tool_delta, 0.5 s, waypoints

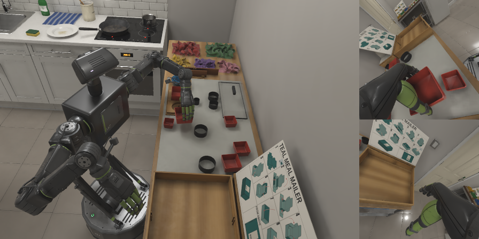R -149 832 466, 0 100 0, 90 0 -43, 96, tips 15 -12 123, 21 106 124, 4 106 125, -13 107 122, -28 104 102. L 70 1024 1136, 1 100 0, -13 1 99, 96, tips 15 11 123, 21 -102 125, 4 -100 125, -13 -100 122, -27 -96 107. Base. Camera 1140, 3 69 72, 100 -5 0

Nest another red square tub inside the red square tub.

R500499499500500500500 L493609481500500434486t499483503i499507502m500507500r500503501l500500500 B500500500
